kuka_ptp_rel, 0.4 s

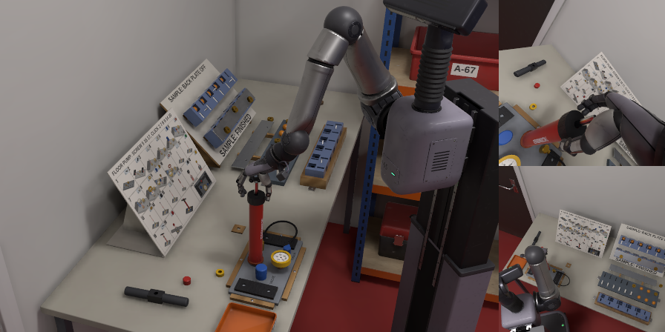R joints 154 -2 15 132 84 33 -39, 433 -133 245, 1 0 -100, 79 -61 1, 54, tips 13 5 105, 20 71 105, 5 71 105, -9 35 50. Torso joints 828. Base. Camera 814 1074 1126, -25 -81 -53, -96 29 0

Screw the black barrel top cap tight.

PTP_REL {A1 0.32, A2 23.15, A3 -7.52, A4 0.14, A5 -44.19, A6 -14.74, A7 -19.32}
GRIP(52.0)
SET_thumb({thumb_x 0.5, thumb_y 2.0, thumb_z 0.0})
SET_ring({ring_x 1.1, ring_y -1.8, ring_z 4.9})
